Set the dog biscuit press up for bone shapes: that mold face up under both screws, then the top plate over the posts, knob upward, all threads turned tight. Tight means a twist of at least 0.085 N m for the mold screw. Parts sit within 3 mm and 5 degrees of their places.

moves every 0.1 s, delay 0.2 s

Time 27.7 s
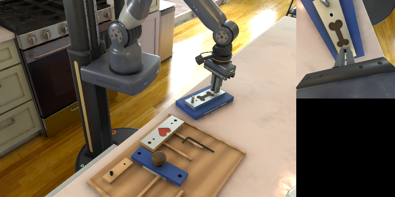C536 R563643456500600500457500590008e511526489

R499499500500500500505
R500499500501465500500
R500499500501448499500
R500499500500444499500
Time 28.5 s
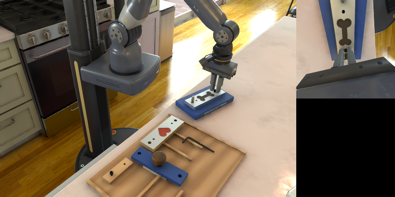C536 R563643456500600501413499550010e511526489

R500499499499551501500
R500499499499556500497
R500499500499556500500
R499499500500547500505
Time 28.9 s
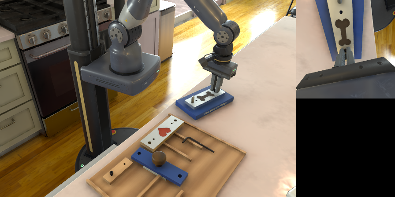C536 R563643456499600501444499583009e511526489

R499499500500508500500
R499499500500467500500
R500500500500449499500
R500500500500446499500
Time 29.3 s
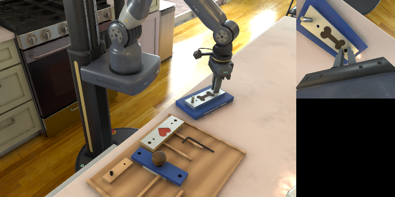C536 R563643456500600501475499597014e511526489

R499500500500446500500
R499499500500452500494
R499499500500491500500
R499500500500533500500
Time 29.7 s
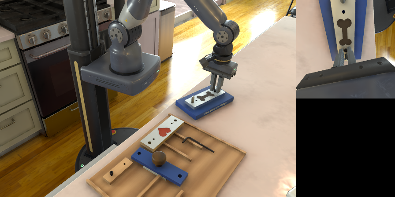C536 R563643456499600500413499550014e511526489

R500500500500552500497
R500499500500554500500
R500499500500555500500
R500499500500547501504
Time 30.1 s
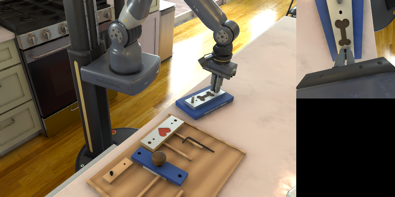C536 R563643456500600501444499583009e511526489

R500499500500509500500
R499500500500468499500
R498500500500449499500
R499500500500444500500
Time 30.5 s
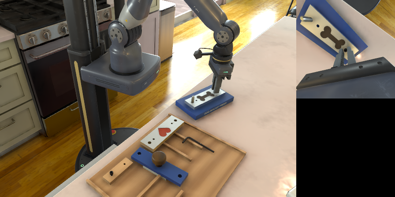C536 R563643456500600501477499597013e511526489

R499499500500444500500
R499499500500453499495
R499499500500491499500
R499500500500533500500
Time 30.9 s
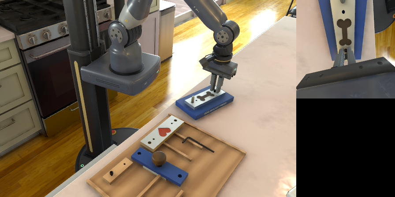C536 R563643456500600501413499549013e511526489

R500500500500551501497
R500500500500555501500
R500500500500555501500
R500500500500547500504
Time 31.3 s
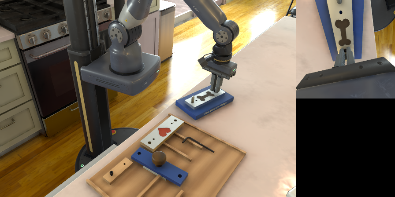C536 R563643456500600501444499583009e511526489

R500500500500508500500
R500500500500468500500
R499499500500449499500
R499499500500445499500
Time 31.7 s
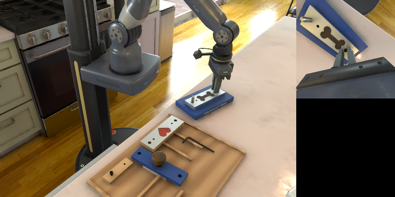C536 R563643456500600501476499597013e511526489

R499499500500444499500
R499500500500452499495
R499500500500492500500
R499500500500532501500
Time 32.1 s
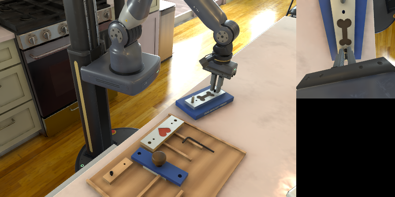C536 R563643456500600501413500549013e511526489

R500499500500551501497
R500499500500556500500
R500499500499556500500
R500499500500546501504
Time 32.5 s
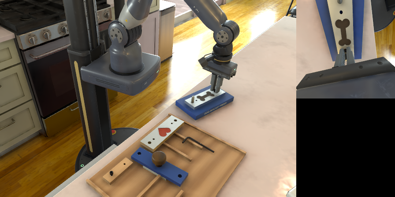C536 R563643456500600501444499583009e511526489

R500499500500509500500
R499500500500468499500
R498500500500448499500
R499499500500445500500
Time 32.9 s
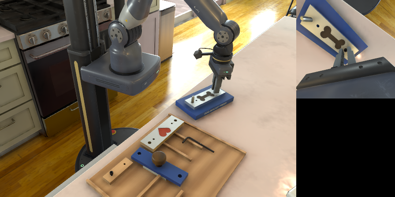C536 R563643456500600500476500597013e511526489

R499499500500446500500
R499500500500453499495
R499500500500492500500
R500499500500533500500
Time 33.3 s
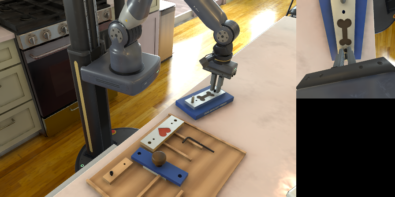C536 R563643456500600500413500549013e511526489

R500499500500551500497
R500499500500556500500
R500499500500555501500
R500499500500548501504
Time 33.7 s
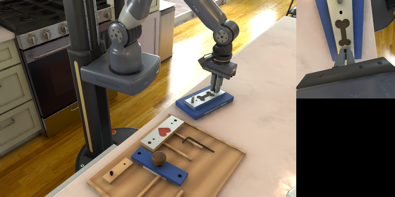C536 R563643456500600500443500582009e511526489

R500499500500508500500
R499499500500467499500
R499500500500449499500
R499500500500446499500
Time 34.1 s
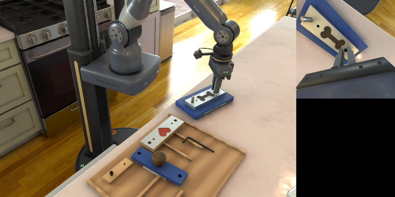C536 R563643456500600501476499597013e511526489

R499500500500446499500
R499499500500452500494
R499499500500492500500
R500500500500532500500
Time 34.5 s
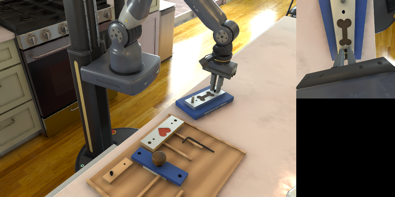C536 R563643456500600500413500550013e511526489

R500500500500551500500
R500500500500555501497
R500500500500554501500
R500499500500551500500
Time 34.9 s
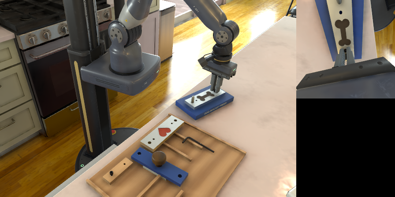C536 R563643456500600501444500583009e511526489

R500499500500531500500
R500499500500512500500
hold
hold
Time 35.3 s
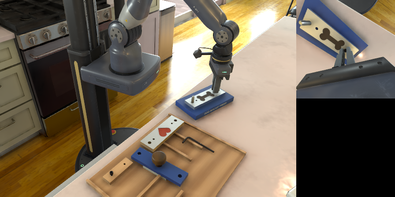C536 R563643456499600501500499600009e511526489

R500499500500476499504
R500499500500453499500
R499500500500446499500
R499500500500445499500
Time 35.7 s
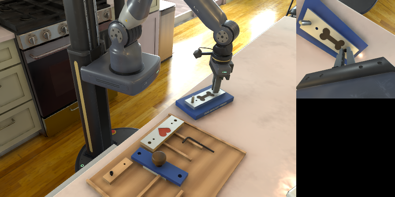C536 R563643456500600501477499597013e511526489

R499500500500445500500
R499499500500452500494
R499499500500492500500
R500499499500533500500
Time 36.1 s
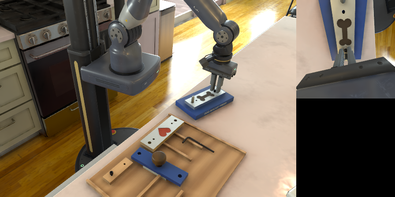C536 R563643456499600501413499549012e511526489

R500499499500552500500
R500499499499555500497
R499499500499554500500
R499499500500547500504
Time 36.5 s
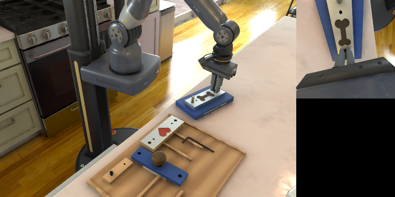C536 R563643456500600501444499583009e511526489

R499499500500509500500
R499499500500467500500
R500500500500448500500
R500500500500445499500
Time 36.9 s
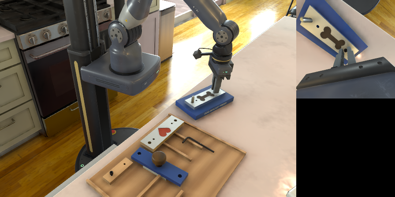C536 R563643456500600501476499597013e511526489

R499500500500445499500
R498499500500453500494
R499499500500491500500
R500500500500533500500
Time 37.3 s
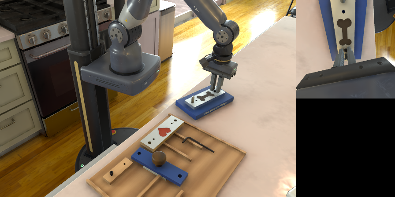C536 R563643456500600501413500549012e511526489

R500500500500552500500
R500500500500555501497
R500500500500555501500
R500499500500547500504
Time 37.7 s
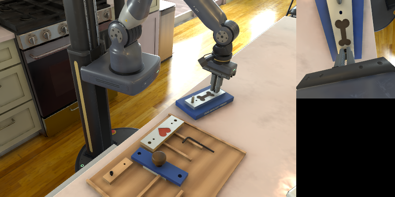C536 R563643456500600501444499583009e511526489

R500499500500509500500
R499500500500467500500
R499500500500448499500
R499500500500446499500
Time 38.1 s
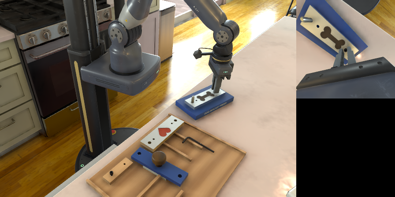C536 R563643456499600501476499597013e511526489

R499499500500445499500
R499499500500452499494
R499500500500492500500
R499500500500532501500
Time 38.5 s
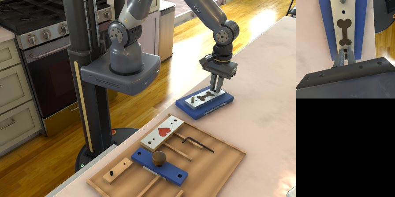C536 R563643456500600501413500550013e511526489

R500500500500551501500
R500500500500555500500
R500500500500556500497
R500500500500547501504
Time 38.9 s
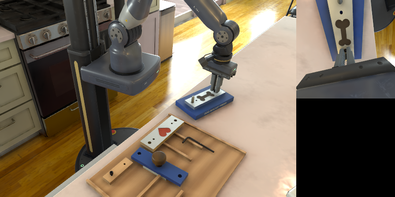C536 R563643456499600501444499583009e511526489

R500500500500509500500
R500500500500468499500
R499500500500449499500
R499499500500444499500
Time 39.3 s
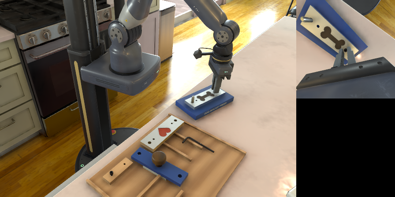C536 R563643456500600501477499597013e511526489

R499499500500445500500
R499500500500453500494
R499500500500492500500
R500500500500533500500
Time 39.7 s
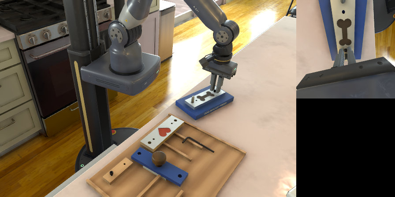C536 R563643456499600501413499549012e511526489

R500500500500551500500
R500499500500555500497
R500499500499555501500
R500499500499547501504
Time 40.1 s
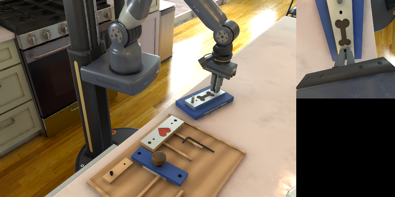C536 R563643456500600501444499583009e511526489

R500499500500509500500
R499500500501468499500
R499500500501448499500
R499500500500444499500
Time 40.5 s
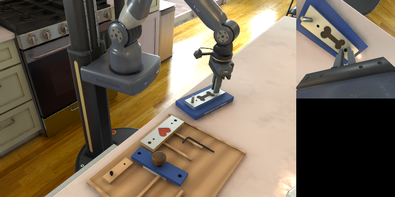C536 R563643456500600500477499597013e511526489

R499499500500446499500
R499499500500453499495
R499500500500491500500
R499500500500533501500
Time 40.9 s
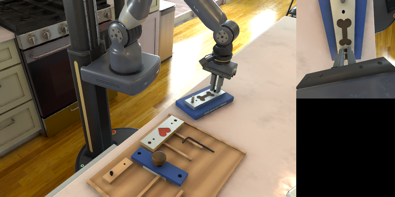C536 R563643456500600501413500550013e511526489

R500500500500551501497
R500500500499554500500
R499500500499555500500
R499500500500547500505
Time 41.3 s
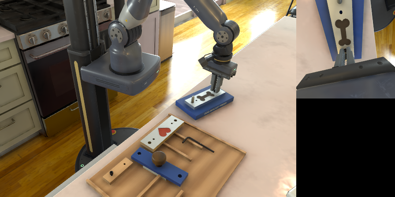C536 R563643456500600501444499583009e511526489

R499500500501509500500
R500500499500468500500
R500500500500449500500
R499499500500445500500
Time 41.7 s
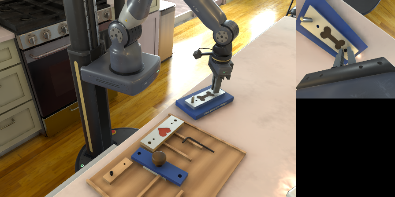C536 R563643456500600501476499597014e511526489

R499499500500444499500
R499499500501453499494
R499500500500492500500
R499500500500533500500
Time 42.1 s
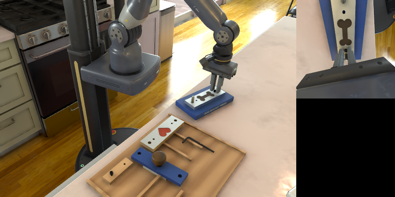C536 R563643456500600500413500549014e511526489

R500500500500551500500
R500500500500555501500
R500500500500556501497
R500500500500552500500
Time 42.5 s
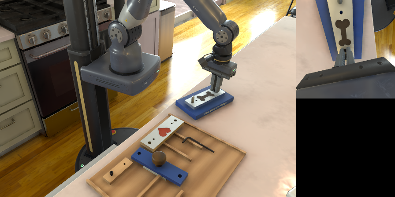C536 R563643456500600501443499582008e511526489

R500500500500531500500
R500500500500512500500
hold
hold
